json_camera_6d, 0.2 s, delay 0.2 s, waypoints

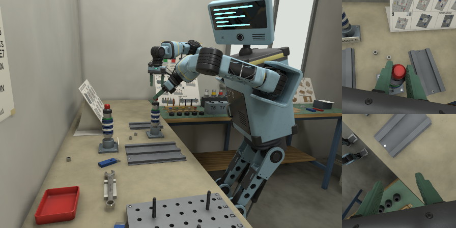R -94 -192 1483, -5 96 26, -97 -11 21, 60. L -84 -94 1254, -74 63 26, 12 -25 96, 24. Base. Camera 463, 4 -97 -26
{"right": {"position": [-0.094, -0.192, 1.483], "rotation": [-0.227, 0.242, -0.943, -0.972, -0.109, 0.206], "gripper": 0.060}, "left": {"position": [-0.084, -0.094, 1.254], "rotation": [-0.667, -0.736, -0.113, 0.119, -0.255, 0.960], "gripper": 0.024}, "base": [0.000, 0.000, 0.000]}

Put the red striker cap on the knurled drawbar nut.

{"right": {"position": [-0.094, -0.191, 1.484], "rotation": [-0.222, 0.241, -0.945, -0.974, -0.102, 0.203], "gripper": 0.060}, "left": {"position": [-0.084, -0.086, 1.256], "rotation": [-0.667, -0.736, -0.113, 0.119, -0.255, 0.960], "gripper": 0.010}, "base": [0.001, 0.000, 0.000]}
